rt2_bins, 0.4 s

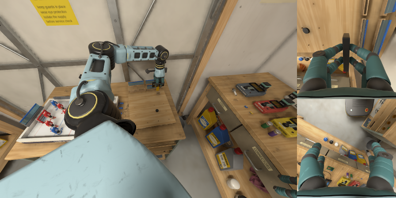R 358 -202 289, 0 0 -100, 0 100 0, 112, tips 19 -66 131, 19 66 131, -19 66 131, -19 -66 131. L 483 462 126, 0 0 -100, 45 89 0, 7, tips 19 11 130, 19 -12 130, -19 -12 130, -19 11 130. Base. Head 53 50. Camera 100 63 605, 38 52 -77, 80 -60 0

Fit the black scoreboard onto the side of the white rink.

0 128 128 128 128 128 128 0 128 128 128 128 128 128 128 128 128 128 128 128 56 167 145 127 128 123 255 128 128 128 128 128 128 128 128 128 128 128 128 128 128 128 128 128
